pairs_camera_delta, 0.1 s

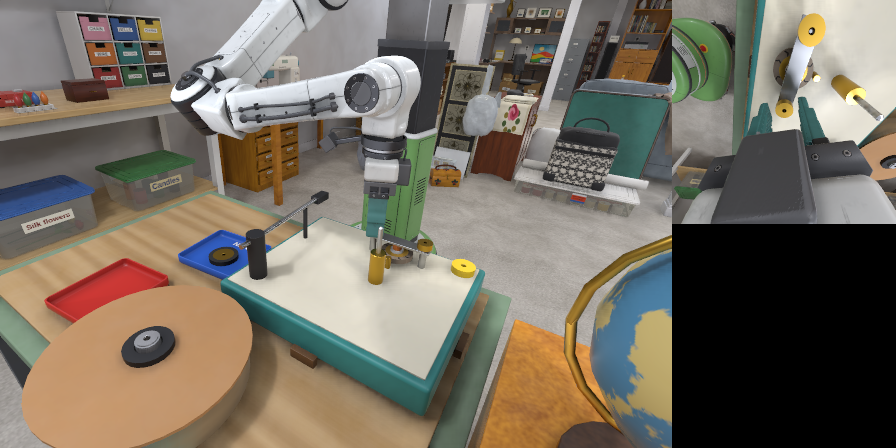R 68 -2 608, -4 88 48, -11 47 -88, 40. Base. Camera 1208, 4 -88 -47

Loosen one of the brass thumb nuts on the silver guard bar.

position x=+0 y=+4 z=+2 rotation rx=-0.1 ry=+0.6 rz=+0.4 | base forward=+0 left=+0 turn_left=+0.0
